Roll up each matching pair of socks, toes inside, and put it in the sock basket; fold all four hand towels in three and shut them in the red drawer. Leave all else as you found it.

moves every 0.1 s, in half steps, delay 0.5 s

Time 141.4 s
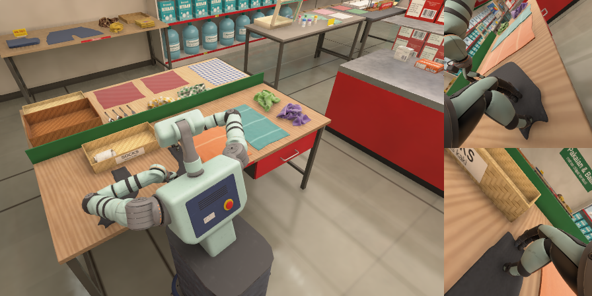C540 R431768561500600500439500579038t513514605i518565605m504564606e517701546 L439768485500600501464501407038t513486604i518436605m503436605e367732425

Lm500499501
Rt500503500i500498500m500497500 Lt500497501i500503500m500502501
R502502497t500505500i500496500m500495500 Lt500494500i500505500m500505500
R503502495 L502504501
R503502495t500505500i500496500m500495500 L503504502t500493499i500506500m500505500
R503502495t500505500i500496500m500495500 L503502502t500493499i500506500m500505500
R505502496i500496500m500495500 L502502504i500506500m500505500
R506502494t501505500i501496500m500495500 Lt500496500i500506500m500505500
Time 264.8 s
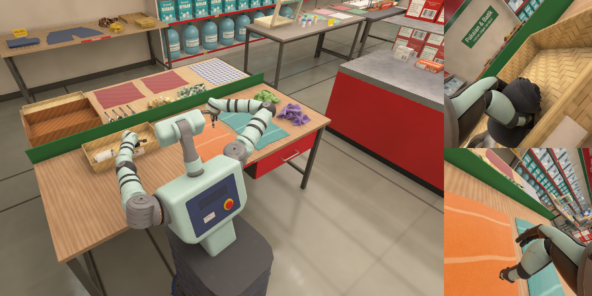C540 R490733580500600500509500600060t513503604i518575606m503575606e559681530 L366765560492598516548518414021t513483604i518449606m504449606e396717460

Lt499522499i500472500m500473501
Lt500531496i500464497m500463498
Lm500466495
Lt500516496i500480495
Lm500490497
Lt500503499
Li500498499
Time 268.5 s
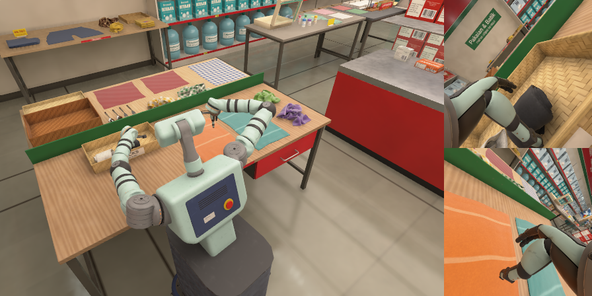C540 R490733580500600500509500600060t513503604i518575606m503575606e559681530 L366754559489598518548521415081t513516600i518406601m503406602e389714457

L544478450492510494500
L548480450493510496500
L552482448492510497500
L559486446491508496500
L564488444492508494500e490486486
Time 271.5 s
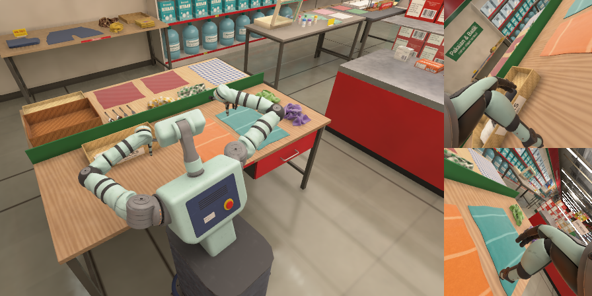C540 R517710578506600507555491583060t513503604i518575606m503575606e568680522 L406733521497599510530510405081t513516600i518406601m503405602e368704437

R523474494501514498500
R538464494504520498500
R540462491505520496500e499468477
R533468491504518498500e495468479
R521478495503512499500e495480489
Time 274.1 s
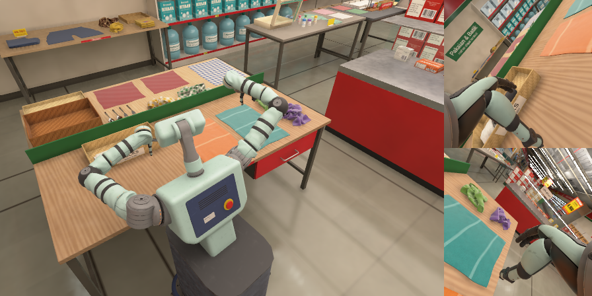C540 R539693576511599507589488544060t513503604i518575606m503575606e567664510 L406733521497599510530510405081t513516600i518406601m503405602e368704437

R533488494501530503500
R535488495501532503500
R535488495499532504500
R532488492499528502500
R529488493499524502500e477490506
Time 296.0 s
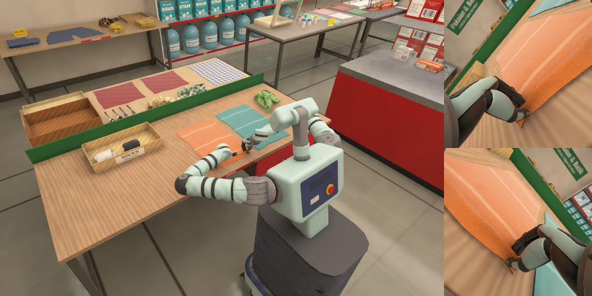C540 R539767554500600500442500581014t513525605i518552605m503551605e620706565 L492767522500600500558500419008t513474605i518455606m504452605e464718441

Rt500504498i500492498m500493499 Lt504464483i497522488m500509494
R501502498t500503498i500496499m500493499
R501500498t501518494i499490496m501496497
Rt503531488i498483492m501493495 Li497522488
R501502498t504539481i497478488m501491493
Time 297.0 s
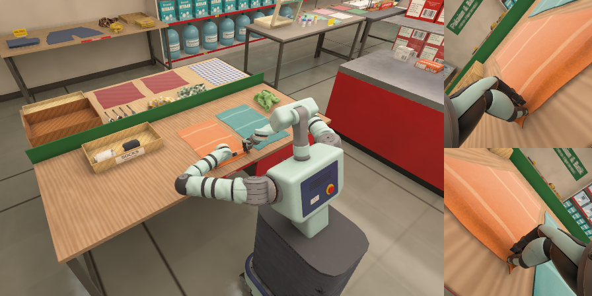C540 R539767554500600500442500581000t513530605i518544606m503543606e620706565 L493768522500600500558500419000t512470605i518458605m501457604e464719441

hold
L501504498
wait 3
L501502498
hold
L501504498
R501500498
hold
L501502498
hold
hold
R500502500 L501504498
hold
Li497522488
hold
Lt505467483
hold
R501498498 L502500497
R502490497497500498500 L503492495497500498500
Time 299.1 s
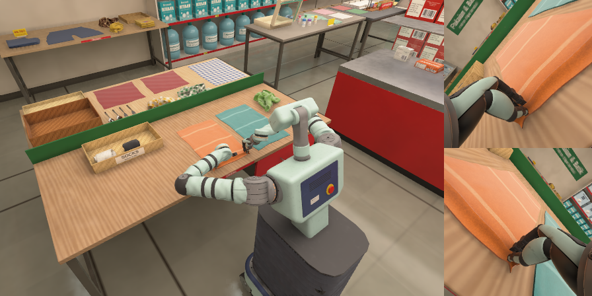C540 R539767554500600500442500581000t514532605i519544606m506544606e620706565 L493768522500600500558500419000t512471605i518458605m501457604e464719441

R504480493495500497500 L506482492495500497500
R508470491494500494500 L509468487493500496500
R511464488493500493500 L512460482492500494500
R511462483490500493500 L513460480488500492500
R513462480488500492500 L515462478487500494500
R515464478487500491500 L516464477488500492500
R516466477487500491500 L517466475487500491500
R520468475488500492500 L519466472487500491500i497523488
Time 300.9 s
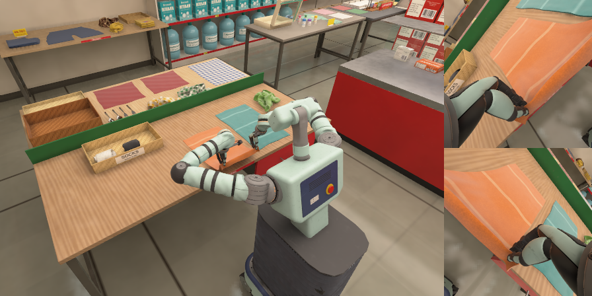C540 R550747538518595475444531577000t514532606i518544606m507543606e623692564 L504747505518595475556469423000t513471605i518459605m507458605e462699439

hold
hold
hold
R497498505498500499500 L497498505
R491498513497500498500 L490498515498500499500
R484498523497500498500 L484498523495500497500
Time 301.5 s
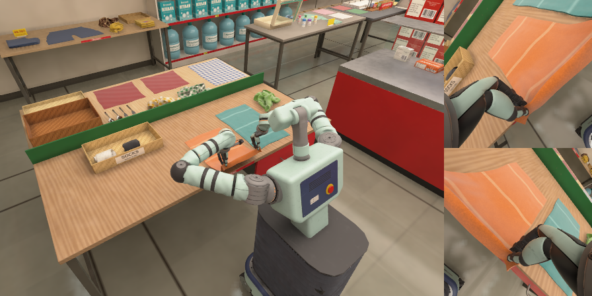C540 R552746536520594473445534576000t514532606i518544606m507543606e623691564 L506746503520594472555466424000t513471605i518459605m506458605e462697439

R480498530495500497500 L481498528495500497500
R478498533493500496500 L478498533495500497500
R475498536495500497500 L474498535493500496500
R475500536495500497500 L475500536493500496500
R475502536493500496500 L475500536495500497500
R475504536493500496500 L475504536495500497500
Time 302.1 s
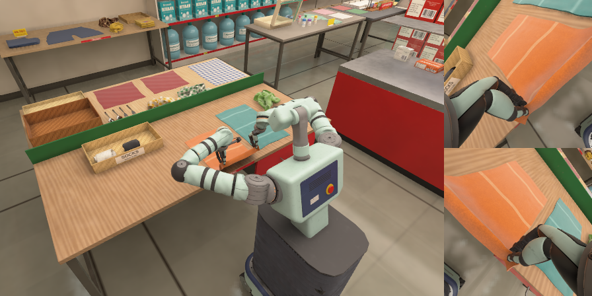C540 R549746540522593470446537576000t514532606i518544606m507543606e622692564 L503746507522593470554463425000t513471605i518459605m506458605e462698440

R475508536495500497500 L474510535495500497500
R475516536495500497500 L475516534495500497500
R476522535495500497500 L476520535495500497500
R479524531495500497500 L478524533495500497500
R480526530495500497500 L480526530495500497500
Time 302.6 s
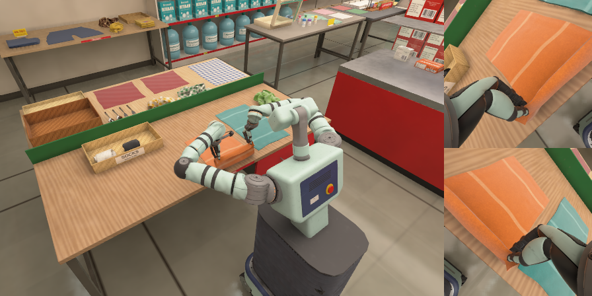C540 R542746550526590464448544573000t514532606i518544606m507543606e618693564 L496747517526590464552456427000t513471605i518459605m506458605e464700447

R482528526495500497500 L482530526495500497500
R484530523497500498500 L484530523495500497500
R487530520497500498500 L488530518497500498500
R490530515497500498500 L490530515498500499500
R493524510498500499500 L493524510498500499500
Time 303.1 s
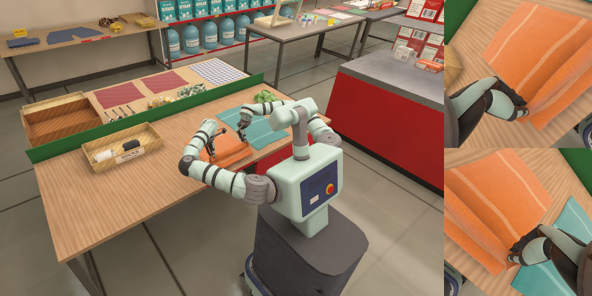C540 R535752560530586459450551570000t514532606i518543606m507543606e610696562 L489752526530586458550449430000t513471605i518459605m506458605e467704455

R496516507498500499500 L496516507
R501508503 L499506502500500500500
Re495514497 L501500498
Le506512506
hold
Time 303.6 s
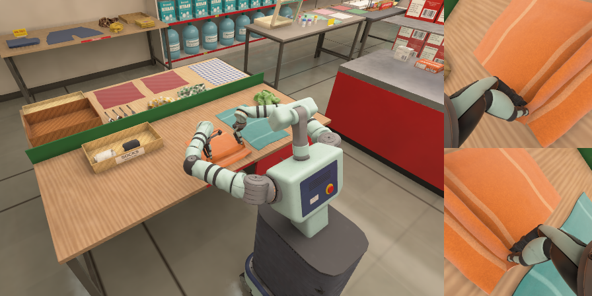C540 R531761566533583455451556567000t514532606i518543606m507543605e603701560 L485761532533583455548444433000t513471605i518459605m506458605e471710461

hold
hold
R501496498
hold
L500496500
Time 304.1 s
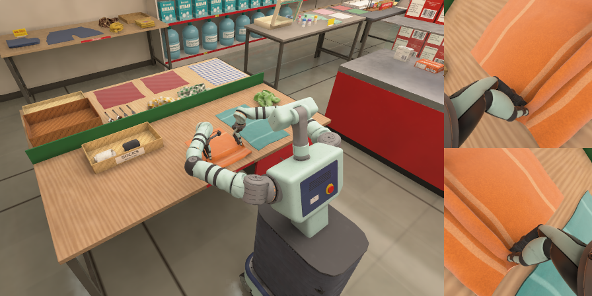C540 R530763566533583454452556567000t514532606i518543606m507543605e601704560 L484763533533583454548444433000t513471605i518459605m506458605e473712463

R499496502 L499496502
R497498505 L497496505
R494498508 L494498508
R493498510 L493498510
R493496510 L492496509
R495496511 L493496510
R495498511502500501500 L493496510
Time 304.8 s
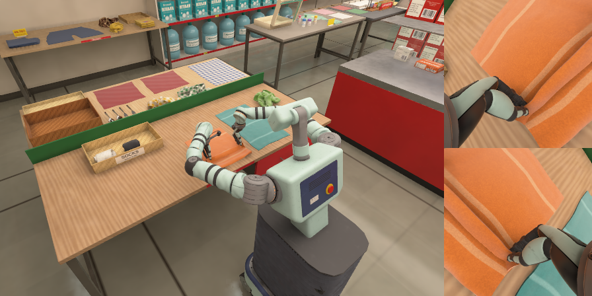C540 R530763567533583454452556567000t514532606i518543606m507543606e601704560 L484763533533583454548444433000t513471605i518459605m506458605e473713463

R494498508 L494496508
R497498505 L497498505
R499496502 L498498503
L500496500
hold
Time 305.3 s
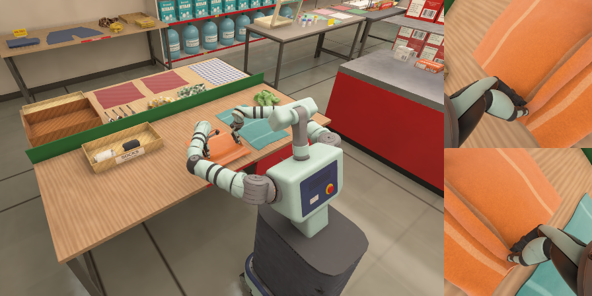C540 R528763570533583454452557567000t514532606i518543606m507543606e598704558 L482764537533582454548443433000t513471605i518459605m506458605e475713466

hold
hold
hold
R503498499502500501500t503535481 L501496498503500502500
R502496501505500503500t502526488i498486493m497494496 L500496500505500503500t503475489i498514493m498504497
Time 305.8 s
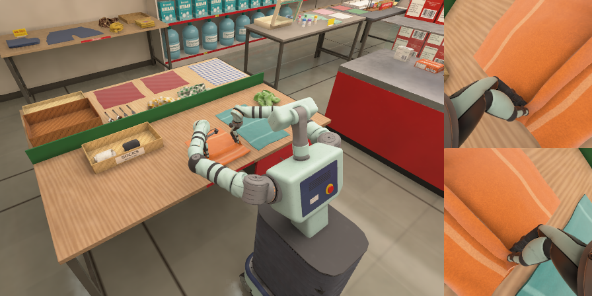C540 R526763572533583455452556567000t514532606i518543606m507543606e596704557 L480764538533583454548444433000t513471605i518459605m506458605e476713468

R500496500505500503500t499506496i499505500m497505499 L500496500505500503500t501493497i500497499m498493500
R500496500505500503500t499491499i500514501m499513500 L500496500505500503500t500507499i500486500m499486500
R500496500505500503500t499488499i500516500m499513500 L500496500505500503500t500509500i499484500m499486501
R502496501505500503500t499486500i500512498m500512500 L500496500505500503500t500511500i499485499m499489500
R501498498507500504500t500493500i500504499m499505500 L501496498507500504500t500506500i500493499m500496500
R501498498t500498500 L501496498507500504500t500502500i500499500
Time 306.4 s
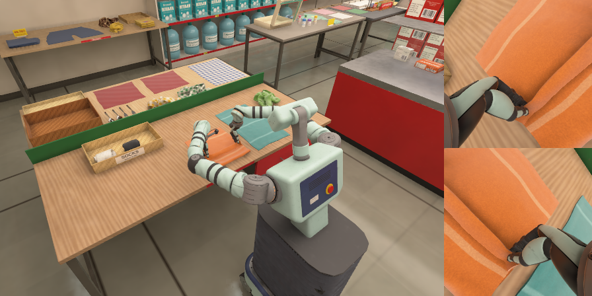C540 R526763572532584457451554569000t514532605i518544606m505544605e597704558 L480764539532584456549446432001t513471605i518458606m505457605e476713467

R503496499503500502500i500498500m500499500
Rt500501500
Ri500499500 Lt500495500
Lt500499500
R501496498t500497500i500504500m500504500 L501496498t500503500i500497500m500497500
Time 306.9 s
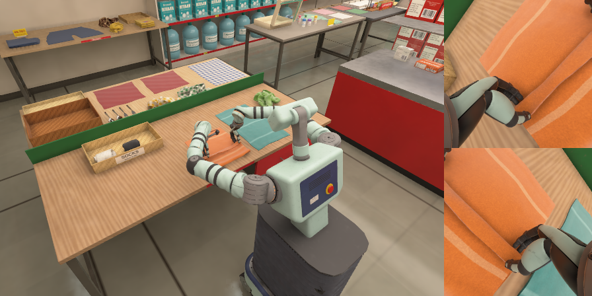C540 R526763573529588461449548571027t513520604i518559605m503559605e599704559 L480764539528588461551452429026t513480604i518441605m503441605e474713465

R500498500502500504500t500492500i500508500m500508500 L499496502503500502500t500510500i500492500m500492500
R498498503507500507500 L498498503508500506500
R496498507513500509500 L496500507513500509500i500495500
R493498510517500511500 L493498510517500511500
R490500515518500512500 L490498515518500512500
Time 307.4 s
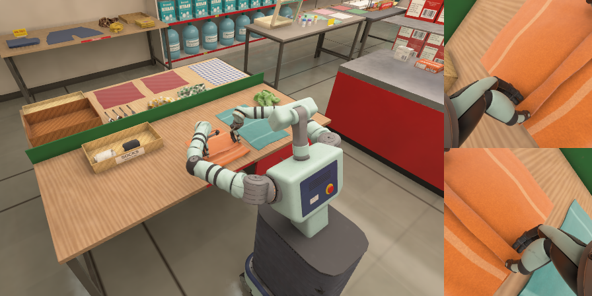C540 R526763573528588462449547572025t513521604i518558605m503558605e599704559 L479764539528588461551452429023t513477604i518442605m504442605e474713464

R487498520520500513500 L487498520520500516500
R484498523522500515500 L484498523520500516500
R483498525520500516500 L483496525520500513500
R484494523517500514500 L484492523518500512500
R485486522517500511500 L485486522517500511500
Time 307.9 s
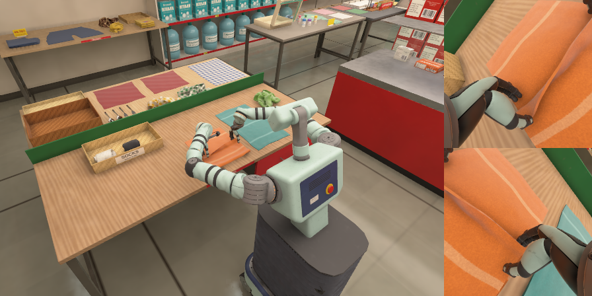C540 R524764576521593471445536576040t513513604i518565605m503565605e601705560 L477764542521593471554464424040t513487604i518435605m504434605e473714463

R487474520515500510500 L488476518515500510500
R488468518513500509500 L489470517513500509500
R488470518510500507500 L488470518512500508500
R487478520508500506500 L485476522508500506500
R484482523507500504500 L483480525507500504500
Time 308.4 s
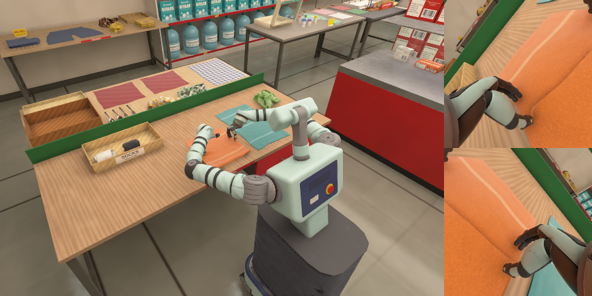C540 R518764583509599488442514580040t513513604i518566605m503566605e603706560 L472764550508599488558485420040t513487604i518435605m504434605e472716461

R483482525507500504500 L483482525507500504500
R482482526507500504500 L483484525505500503500
R480484525505500503500 L482484526505500503500
R483488525504500505500 L482488524507500504500
R485492522505500503500 L483492522
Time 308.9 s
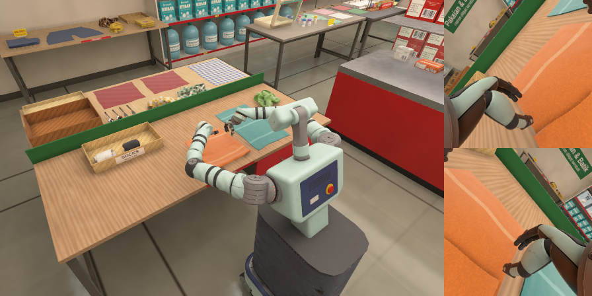C540 R514758589502600498442502581040t513513604i518566605m503566605e602705560 L468758556502600498558497419040t513487604i518435605m504434605e473715462

R488494518505500503500 L488494518505500503500
R491496513 L494494513
hold
R503496499502500501500 L501496498
hold
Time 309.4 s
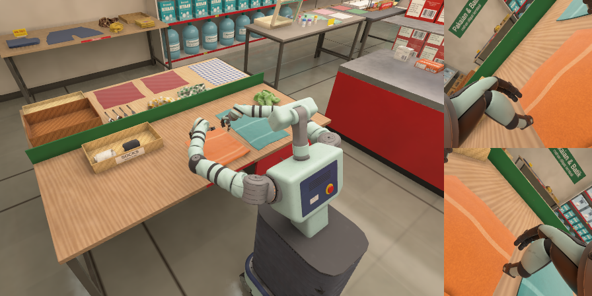C540 R508754597498600502442497581040t513513604i518566605m503566605e596705557 L462755564499600503558503419040t513487604i518435605m504434605e476714468

hold
hold
R502496497
hold
hold
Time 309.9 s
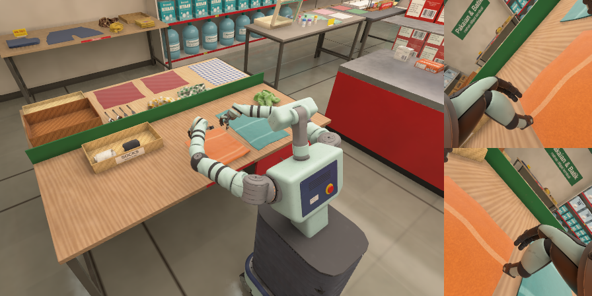C540 R506754600497600504442495581040t513513604i518566605m503566605e593705556 L460754566497600504558505419040t513487604i518435605m504434605e479714470

R502496497
L504496498
R502496497
hold
L502496497 B504500500
B514500500
B525500500
B530500500
B526500500
B514500500
hold
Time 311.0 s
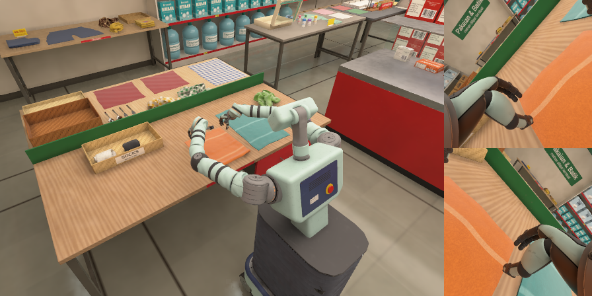C540 R506754600497600505441494581040t513513604i518566605m503566605e592705556 L460754567497600504558505419040t513487604i518435605m504434605e478714471

hold
hold
hold
R498506503
hold
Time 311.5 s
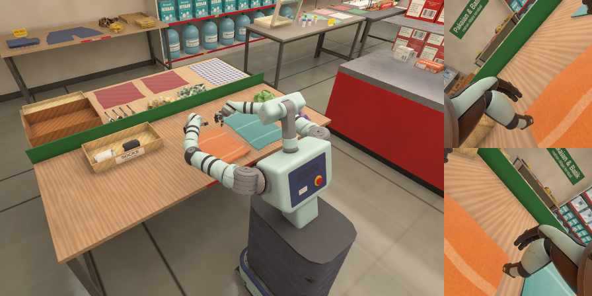C540 R497756612498600504442496581040t513513604i518566605m503566605e585705566 L451756578498600503558504419040t513487604i518435605m504434605e471714481

hold
hold
hold
R501504498 L501504498
R501512498498500499500 L501510498498500499500
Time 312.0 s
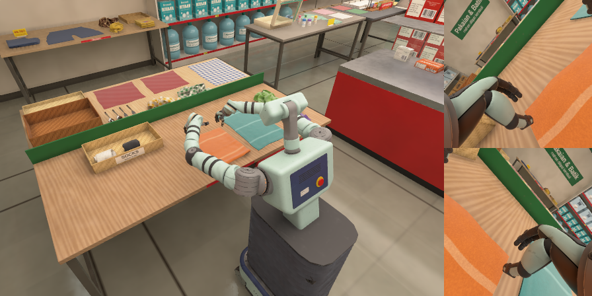C540 R498755610497600504441495581040t513513604i518566605m503566605e585706566 L453755577498600504558505419040t513487604i518435605m504434605e471714481

R501520498497500498500 L502518497497500498500
R502524497497500498500 L503522495497500498500
R501526496497500498500 L503524495497500498500
R501526496497500498500 L502524497497500498500
R502520497 L502520497
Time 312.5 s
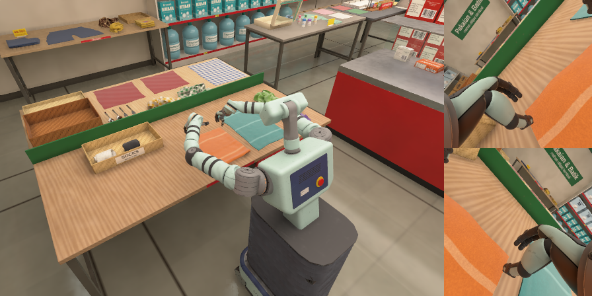C540 R499754610497600504441495581040t513513604i518566605m503566605e585706566 L453755577497600504558505419040t513487604i518435605m504434605e471714481

R502514497498500499500 L502514494498500499500
hold
R502498497 L502498497
hold
hold
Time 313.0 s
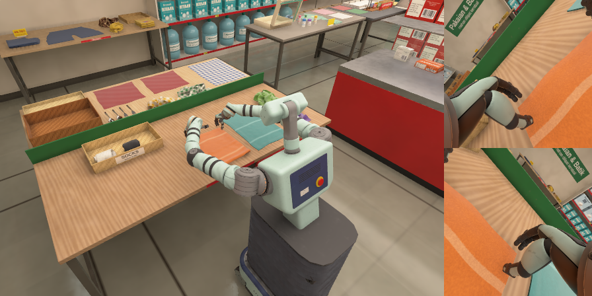C540 R498762610499600501441499581040t513513604i518566605m503566605e582709564 L453762576500600501558501419040t513487604i518435605m504434605e473717482

hold
R504500498 L502500497
R504504498 L502506497
R502506497 L504510498
R502504497 L503510499
